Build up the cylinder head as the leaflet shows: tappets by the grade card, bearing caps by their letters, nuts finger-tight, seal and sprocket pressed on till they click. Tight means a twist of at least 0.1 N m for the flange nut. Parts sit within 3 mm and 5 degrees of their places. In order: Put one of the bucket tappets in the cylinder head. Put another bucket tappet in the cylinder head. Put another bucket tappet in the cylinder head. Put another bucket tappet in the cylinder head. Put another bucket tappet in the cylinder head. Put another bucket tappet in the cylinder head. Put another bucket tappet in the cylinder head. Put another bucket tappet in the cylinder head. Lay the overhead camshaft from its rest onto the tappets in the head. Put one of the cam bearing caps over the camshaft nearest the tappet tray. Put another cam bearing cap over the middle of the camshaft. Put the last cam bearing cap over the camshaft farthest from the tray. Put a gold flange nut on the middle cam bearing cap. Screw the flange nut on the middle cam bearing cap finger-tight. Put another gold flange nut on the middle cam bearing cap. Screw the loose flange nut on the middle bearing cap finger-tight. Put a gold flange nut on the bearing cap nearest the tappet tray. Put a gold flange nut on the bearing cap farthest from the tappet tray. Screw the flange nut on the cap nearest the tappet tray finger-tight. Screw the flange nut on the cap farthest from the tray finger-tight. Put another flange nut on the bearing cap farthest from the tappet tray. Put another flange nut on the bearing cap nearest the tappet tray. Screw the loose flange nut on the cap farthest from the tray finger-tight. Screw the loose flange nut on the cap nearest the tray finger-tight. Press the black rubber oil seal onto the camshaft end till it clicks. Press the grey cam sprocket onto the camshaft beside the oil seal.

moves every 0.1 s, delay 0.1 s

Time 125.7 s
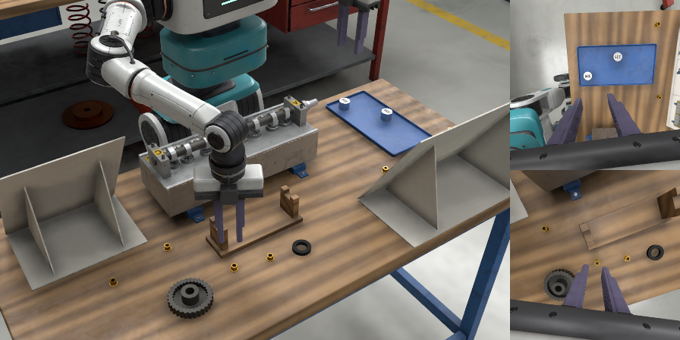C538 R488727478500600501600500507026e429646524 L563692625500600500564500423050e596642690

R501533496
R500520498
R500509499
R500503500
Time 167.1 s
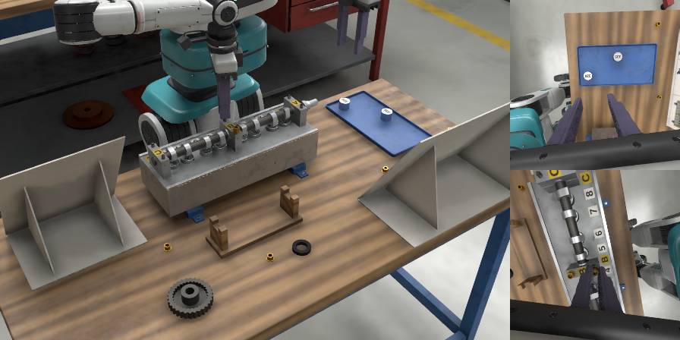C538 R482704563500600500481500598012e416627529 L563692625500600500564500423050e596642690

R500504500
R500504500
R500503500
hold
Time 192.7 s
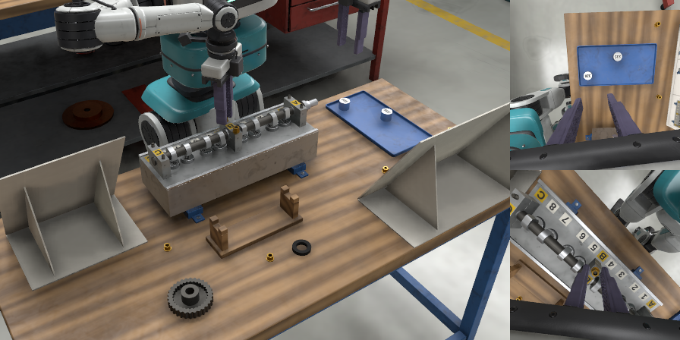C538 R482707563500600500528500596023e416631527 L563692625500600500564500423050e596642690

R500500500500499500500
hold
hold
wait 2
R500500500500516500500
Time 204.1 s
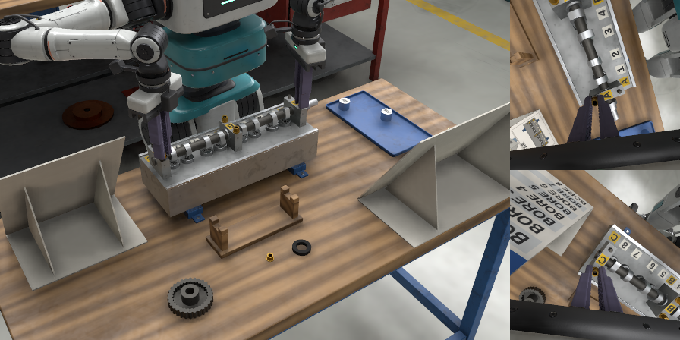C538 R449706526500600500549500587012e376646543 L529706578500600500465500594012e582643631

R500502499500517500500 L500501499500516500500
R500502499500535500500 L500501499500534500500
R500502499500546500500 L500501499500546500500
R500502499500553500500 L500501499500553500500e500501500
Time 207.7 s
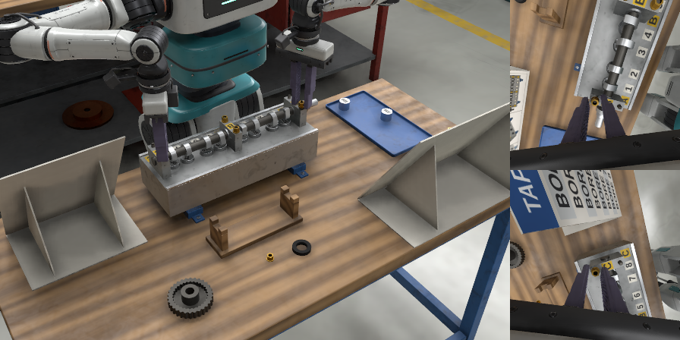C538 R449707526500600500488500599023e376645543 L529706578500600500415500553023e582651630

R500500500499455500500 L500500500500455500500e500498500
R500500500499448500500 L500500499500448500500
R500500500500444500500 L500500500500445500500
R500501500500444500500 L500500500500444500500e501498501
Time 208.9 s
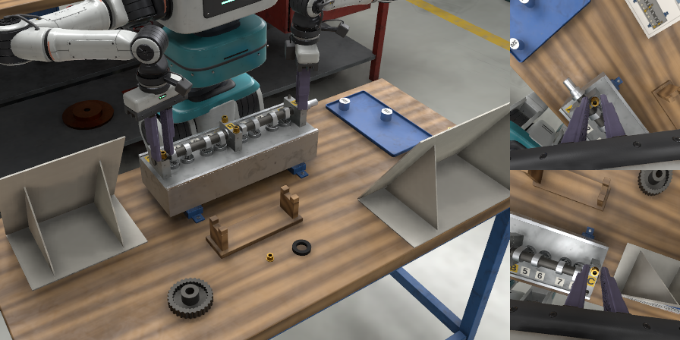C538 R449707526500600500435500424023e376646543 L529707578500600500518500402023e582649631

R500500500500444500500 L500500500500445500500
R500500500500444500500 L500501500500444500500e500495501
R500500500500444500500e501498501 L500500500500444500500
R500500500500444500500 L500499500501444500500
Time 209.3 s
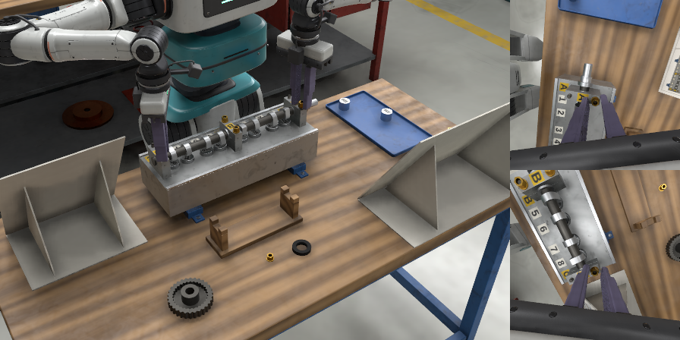C538 R449707526500600500513500401023e376647543 L529707578500600500585500447023e582648631

R500499499499444500500 L500499500500444500500
R500501500500444501500 L500501500500444500500
R500500500500444501500 L500500500500444500500
R500500500500444500500 L500500500500444500500
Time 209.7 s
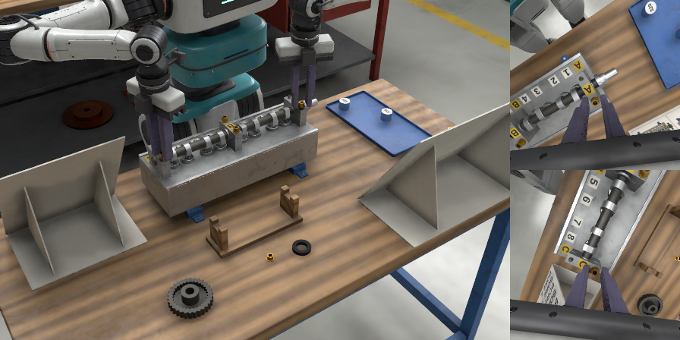C538 R449707526500600500583500444023e376646543 L529707578500600500596500528023e582646631

R500500500500444500500 L500500500500444500500
R500500500500446500500 L500500500500445500500
R500500500500451500500 L500500500500451500500e501495502
R500500500500459500477e501497501 L500500500500460500477
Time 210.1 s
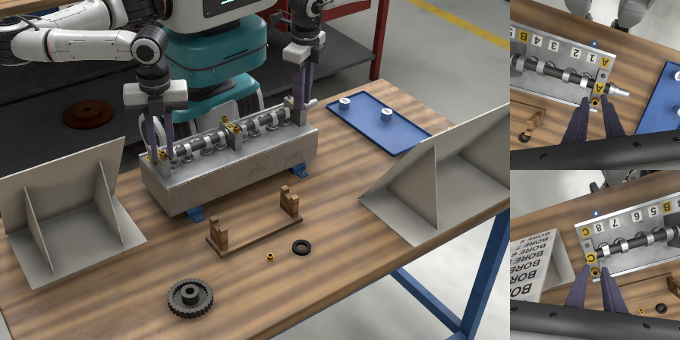C538 R449707526500600500597500524023e376646543 L529707578500600500543499590023e582646631

R500500500500476500500 L500499500500476500500
R500499500499492500500 L500500500
hold
R500500500
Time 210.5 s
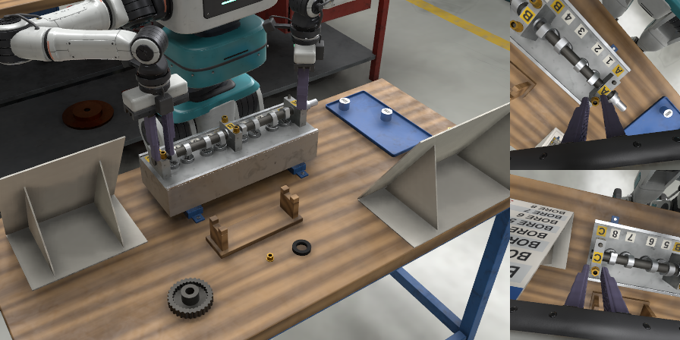C538 R449707526500600500581500559015e376645543 L529706578500600500506499600023e582644631

hold
hold
hold
R500500500500517500500 L500500500500517500500
R500500500500535500500 L500500500500535500500
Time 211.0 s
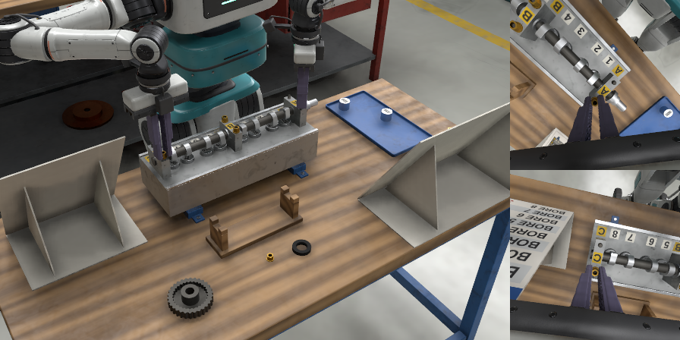C538 R449707526500600500583500556012e376646543 L529707578500600501509499600012e582644631

R500500500500546500500 L500500500500546501500
R500500500500552500500 L500500500500552501500
R500500500500555500500 L500500500500555500500e500501500
R500500500500556499500 L500500500500556500500
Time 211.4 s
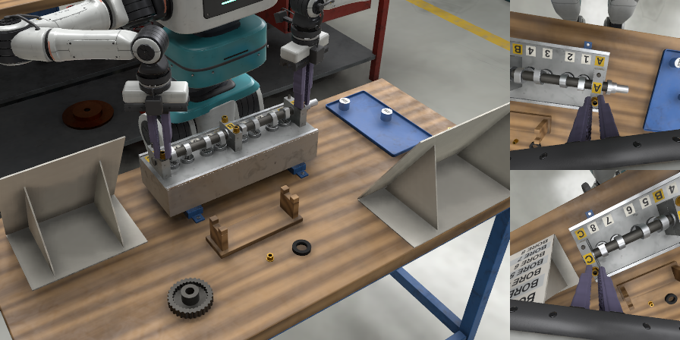C538 R449707526500600500599500488012e376646543 L529707578500600500572500569012e582646631

R500500500500556499500e499497502 L500500500500556500500
R500500500501556500500 L500500500500556500500
R500500500501556500500 L500500500500556500500
R500500499500556499500 L500500500500556500500
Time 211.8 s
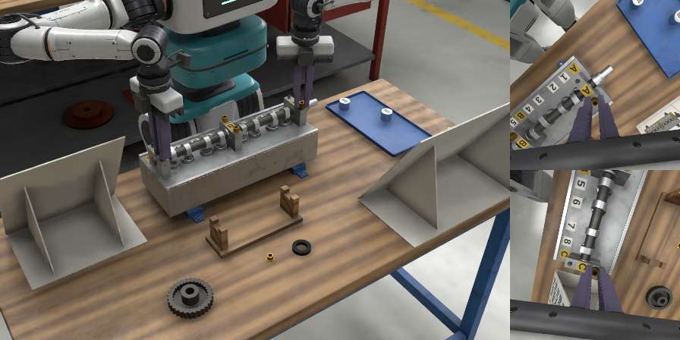C538 R449707526500600500557500418012e376645543 L529707578500600500600500492012e582647631

R500500499500556500500 L500500500500556500500e500500500
R500500499500556500500 L500500500500556500500
R500500499499556500500 L500500500500556500500
R500500499499556500500 L500500500500556500500
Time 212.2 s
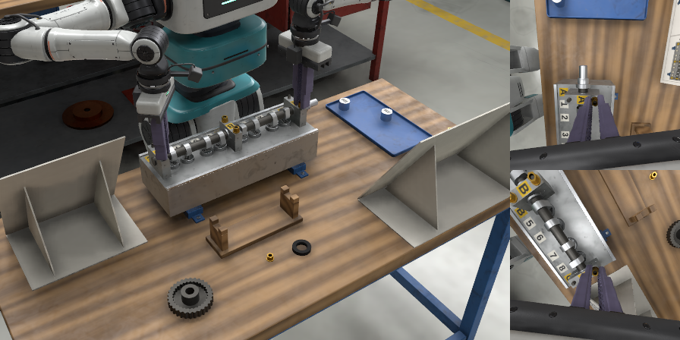C538 R449707526500600500477500403012e376645543 L529707578500600500560500420012e582648631

R500500499500556500500 L500500500500556500500
R500500499500556500500 L500500500500556500500e500500500
R500500499499556500500 L500500500500556500500
R500500499499556500500 L500500500500556500500
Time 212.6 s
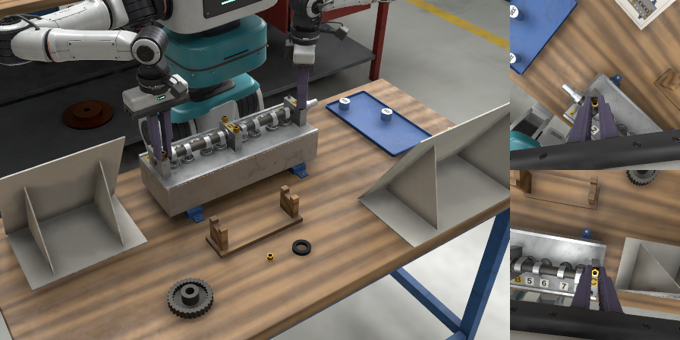C538 R449707526500600500412500452012e376646543 L529707578500600500481500402012e582649630

R500500499500556500500 L500500500500556500500
R500500499500556500500e499496502 L500500500500556500500
R500500499500556500500 L500500500500556500500
R500500499500556500500 L500500500500556500500e500500500
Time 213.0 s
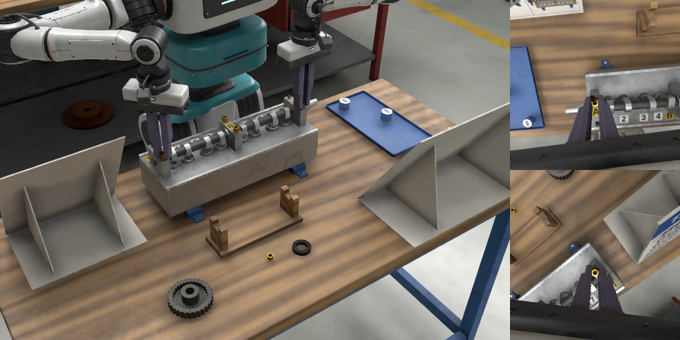C538 R449707527500600500406500534012e376645543 L529707578500600500414500449012e582651630

R500501499500556500500 L500500500500556500500
R500501499500555500500 L500500500500555500500
R500501499500550500500 L500500500501549500500
R500501499500541500511 L500500500500541500511
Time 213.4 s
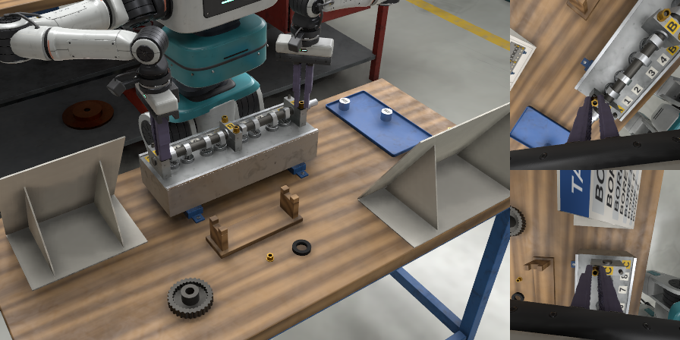C538 R449707526500600500461500592012e376645543 L529707578500600500404500529012e582651630

R500500499500524500500 L500500500500524500500
hold
L500500500500501500500
hold
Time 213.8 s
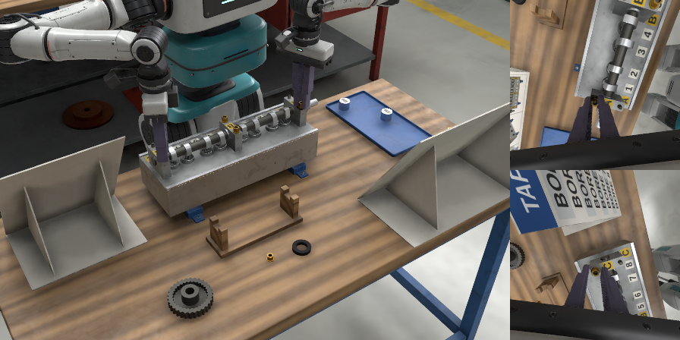C538 R449707526500600500490500600023e376645543 L529707578500600500417500556022e582652630

hold
R500500501500497500500 L500500500501497500500
R500500500500483500500 L500500500501483500500e500497499
R499501500500467500500 L500500500500467500500
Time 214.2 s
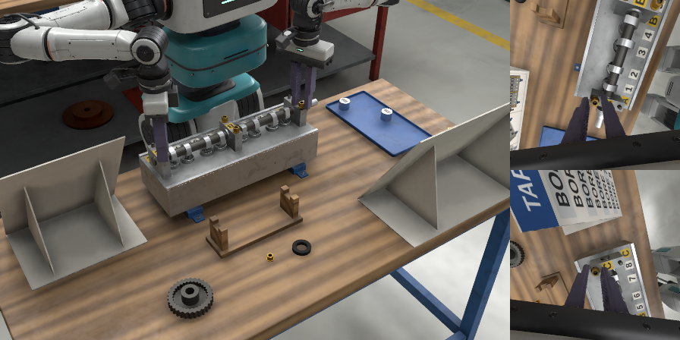C538 R449707526500600500485500599023e376645543 L529707578500600500414500552023e582652630

R500500500500455500500 L500500500500455500500
R500500500499448500500 L500500500500448500500e500498500
R500500500499445500500 L500500500500445500500
R500500500500444500500 L500500500500444500500
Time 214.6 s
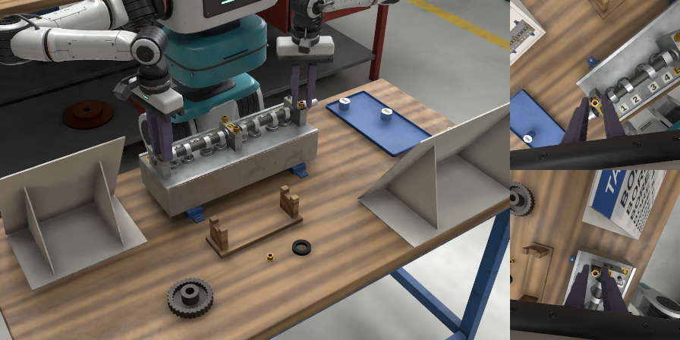C538 R449707526500600500425500566023e376645543 L529707578500600500401500484023e582651630

R500500500500444500500 L500500500500444500500e500497500
R500500500500444500500 L500500500500444500500
R500500500500444500500 L500500500500444500500
R500500500499444500500e500501501 L500500500500444500500e500497500
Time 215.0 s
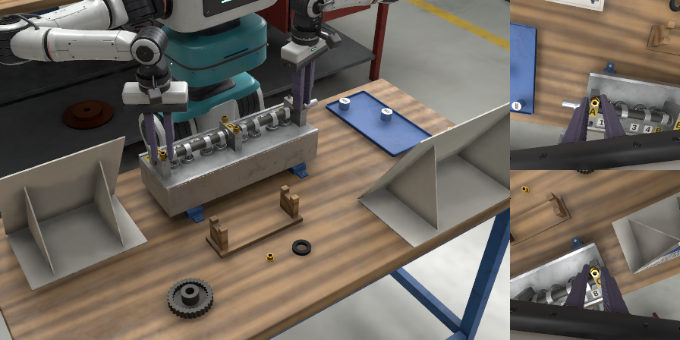C538 R449707526500600500401500488023e376645543 L529707578500600500446500416023e582650631

R500500500499444500500 L500500500500444500500
R500500500500444500500 L500500500500444500500
R500500500500444500500 L500500500501444500500
R500500500500444500500 L500500500501444500500e499497499
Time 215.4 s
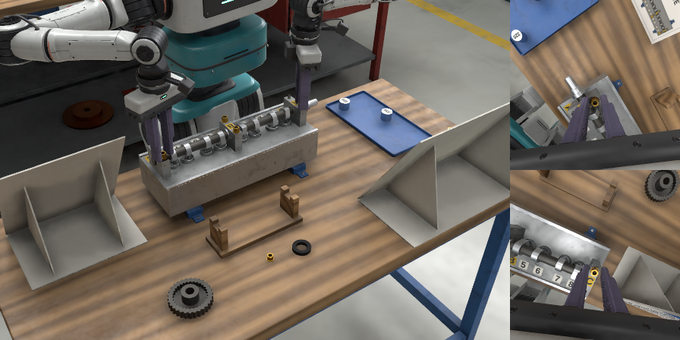C538 R449707526500600500443500418023e376646543 L529707578500600500527500404023e582649631

R500500500500444500500e501497501 L500500500500444500500
R500500500500444500500 L500500500500445500500
R500499500499445500500 L500500500500445500500
R500501500500445501500 L500500500500444500500e500494501
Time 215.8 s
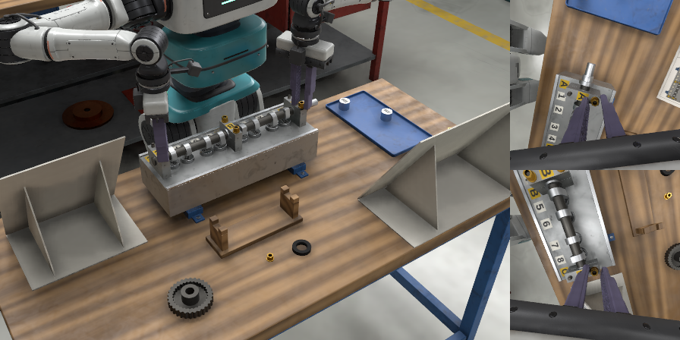C538 R449707526501600500523500403023e376645543 L529707578500600500590500456023e582648631

R500500500500444501500e501499499 L500500500500444500500
R500500500500444500500 L500500500500444500500
R500500500500444500500 L500500500500444500500
R500501500500444500500 L500500500500444500500
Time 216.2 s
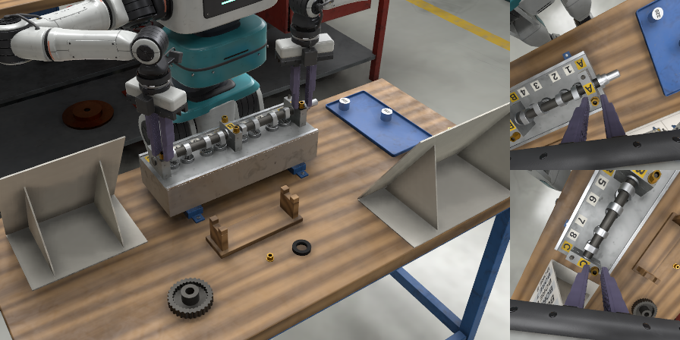C538 R449707526500600500588500452023e376645543 L529707578500600500593500537023e582646631

R500500500500444500500 L500500500500444501500
R500500500500445500500 L500500500500445501500
R500500500500451500500 L500500500500451500500
R500500500500460500477 L500500500500460500477
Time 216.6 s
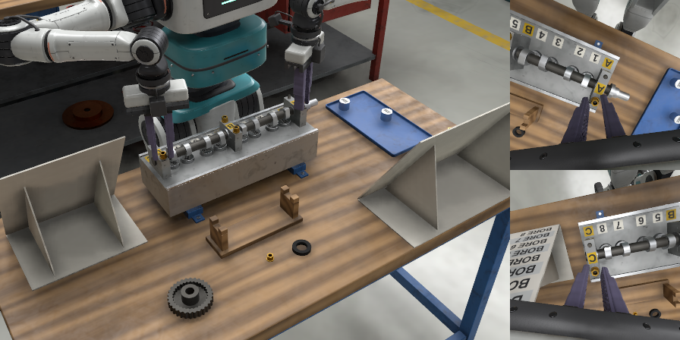C538 R449707526500600500595500532023e376646543 L529707578500600500535500594023e582646631

R500500500500476500500 L500500500500476500500
hold
hold
hold
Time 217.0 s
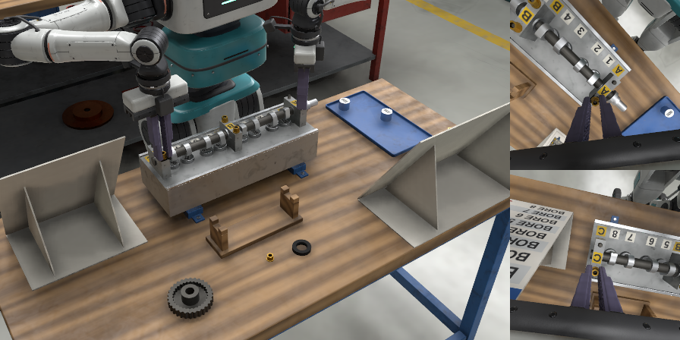C538 R449707526501600500581499559012e376647543 L529707578500600500507500600012e582645631

hold
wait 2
R500500500499516500500e501496501 L500500500500517500500
R500500500500534500500 L500500500500535500500
R500500500500546500500 L500500500500546500500e500500500
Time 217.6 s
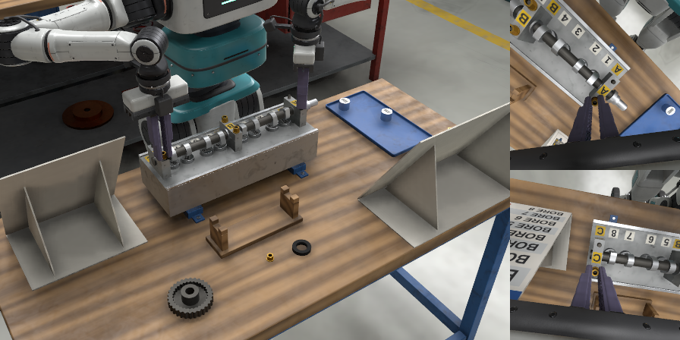C538 R449707526500600500586500550012e376646543 L529707578500600500517500599012e582645631

R500500500500553500500 L500500500500552500500
R500500500500556500500 L500500500500555500500
R500500500501556500500 L500500500500556500500
R500500500500556500500 L500500500500556500500
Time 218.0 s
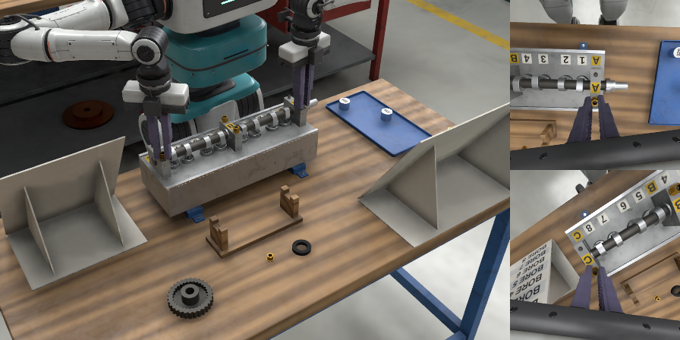C538 R449707526500600500597500477012e376646543 L529707578500600500580500561012e582647631

R500500500500556500500 L500500500500556500500e500502500
R500500500500556499500 L500500500500556500500
R500500500500556499500 L500500500500556500500
R500500500500556500500e500497501 L500500500500556500500
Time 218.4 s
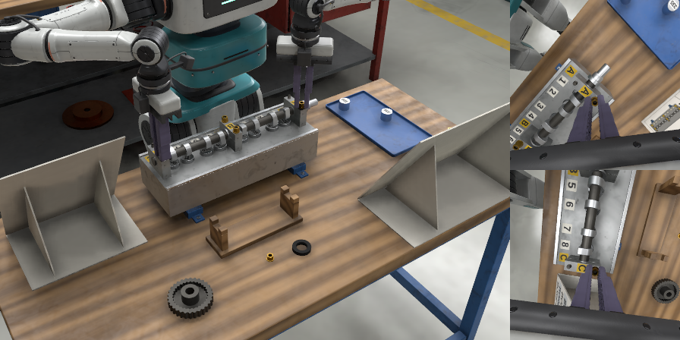C538 R449707526500600500548500412012e376646543 L529707578500600500598500481012e582648631

R501500500500556500500 L500500500500556500500
R501500499500556499500 L500500500500556500500e500500500
R501500499500556499500 L500500500500556500500
R500500499500556500500 L500500500500555500500
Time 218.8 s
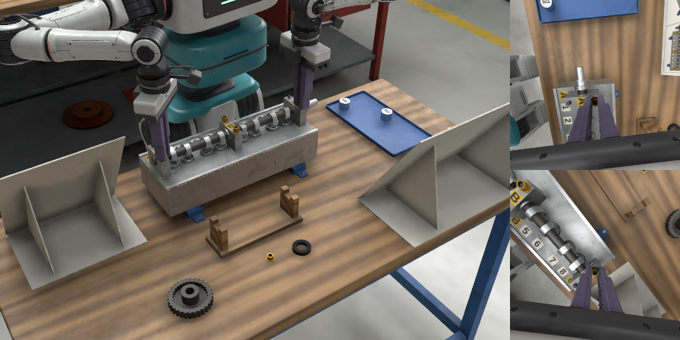C538 R449707527500600500466500406012e376646543 L529707578500600500551500414012e582649631

R500500499500555500500 L500500500500556500500
R500500499500556500500 L500500500500556500500e500501500
R500500499500556500500 L500500500500556500500
R500500499500556500500e500497501 L500500500500556500500
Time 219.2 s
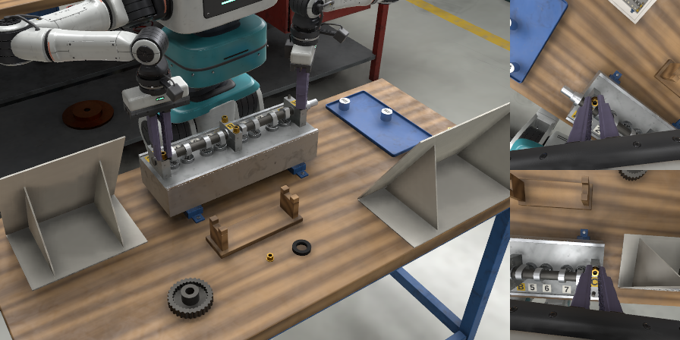C538 R449707527500600500407500462012e376646543 L529707578500600500470500405012e582650631

R500500499499556500500 L500500500500556500500
R500500499499556500500 L500500500500556500500
R500500499500556500500 L500500500500556500500e500500500
R500500499500556500500 L500500500500556500500
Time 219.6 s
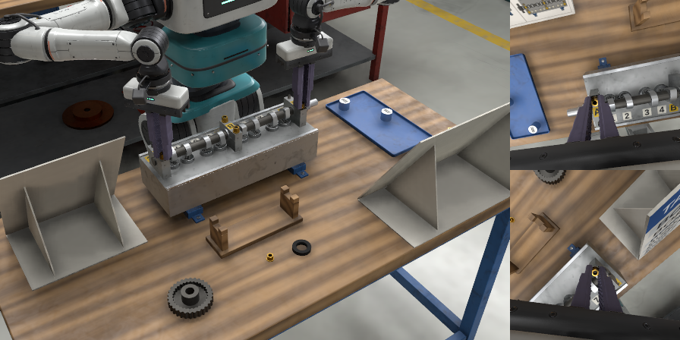C538 R449707527500600500410500544012e376645543 L529707578500600500409500459012e582651630

R500500499500555500500 L500500500500555500500
R499500499500549500500 L500500499500549500500
R499500499500541500511 L500500500500541500511
R499500499500524500500 L500500500500524500500
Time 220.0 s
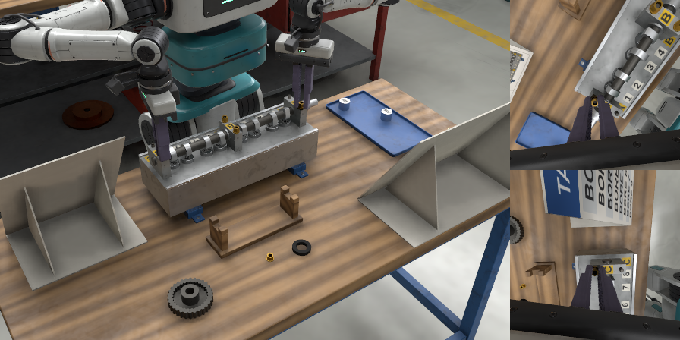C538 R449707526500600500469500595012e376645543 L529707578500600500407500537012e582652630

R499500499500508500500
hold
hold
hold
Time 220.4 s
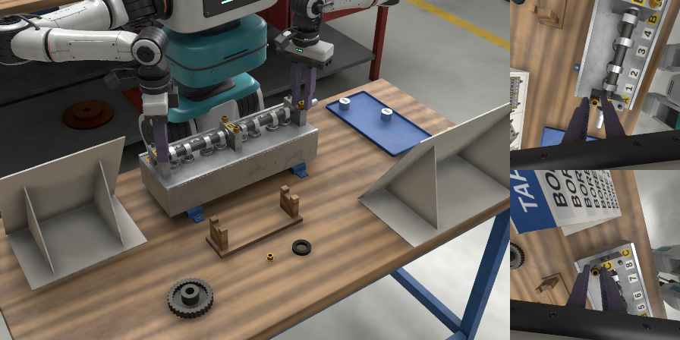C538 R449707526500600500490500600023e376646543 L529707578500600500417500556023e582652630

R500500501500497500500 L500500500500497500500
R500500501500483500500 L500500500500483500500e501497500
R500500500500467500500 L500500499500467500500
R500500500500455500500 L500500499500455500500
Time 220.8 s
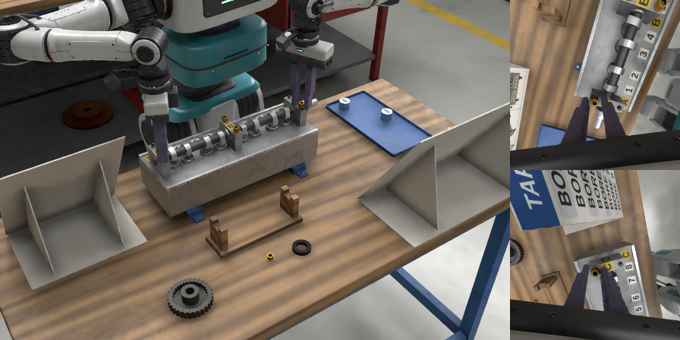C538 R449707526500600500480500598023e376646543 L529707578500600500412500547023e582651630

R500500500500448500500e501497501 L500500500500448500500
R500500500500445500500 L500500501500445500500e501498501
R501499500499444500500 L500500500500444500500
R500500500500444500500 L500500500500444500500
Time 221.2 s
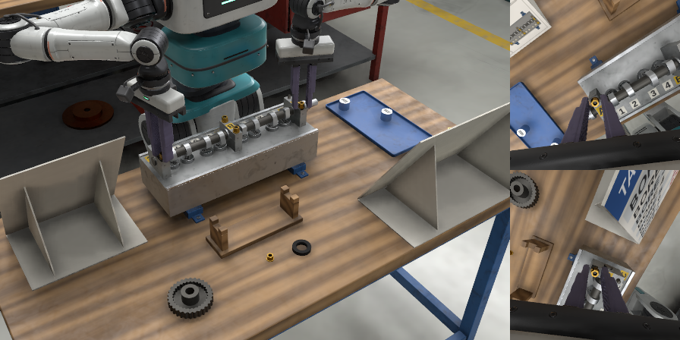C538 R449707526500600500419500558023e376645543 L529707578500600500403500474023e582651630

R500500500500444500500 L500500500500444500500e500498500
R500500500500444500500 L500500500500444500500
R500500500499444500500e500500501 L500500500500444500500e500496501
R500500500499444500500 L500500500500444500500
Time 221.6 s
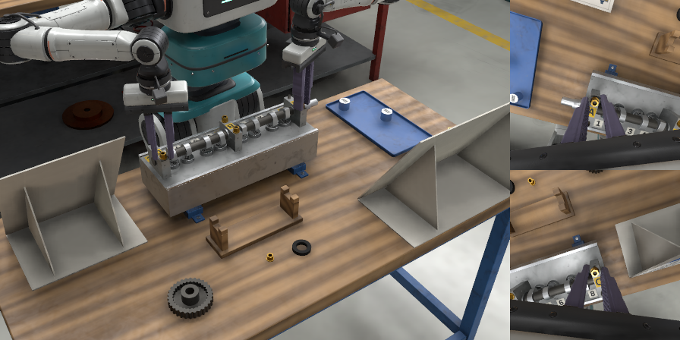C538 R449707526500600500402500478023e376645543 L529707578500600500455500411023e582650631

R500500500500444500500 L500499500500444500500
R500500500500444500500 L500500500500445500500
R500500500500444500500 L500500500500445500500e500497500
R500500500500444500500 L500500500500444500500
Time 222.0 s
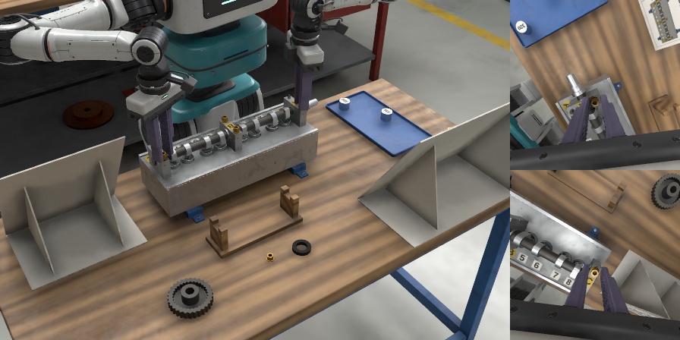C538 R449707526500600500452500412023e376645543 L529707578500600500536500407023e582650631

R500500500500444500500 L500500500500444500500
R499501500500445500500 L500501500501444500500e500497500
R500500500500445500500 L500500500501444500500
R500500500500444501500 L500500500500444500500
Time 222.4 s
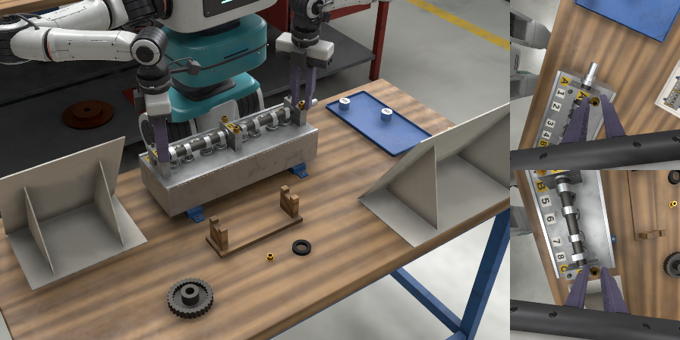C538 R449707526501600500533500406023e376645543 L529707578500600500594500465023e582648631

R500500500499444500500 L500500500500444500500e501495502
R500500500499444500500e500501501 L500500500500444500500
R500500500500444500500 L500499500500444500500
R501499500500444500500 L500499500500445500500
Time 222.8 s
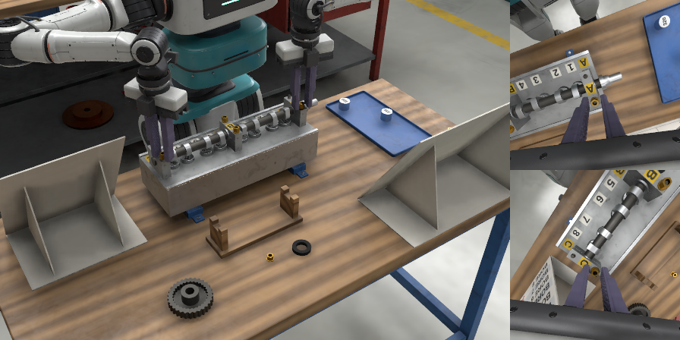C538 R449707526500600500592500462023e376646543 L529707578500600500588500547023e582646631

R500501500500445501500 L500501501500446500500
R500500500500451501500 L500500500500451500500
R500500500500460500477 L500500500500459500477
R500500500500476500500 L500500500500476500500
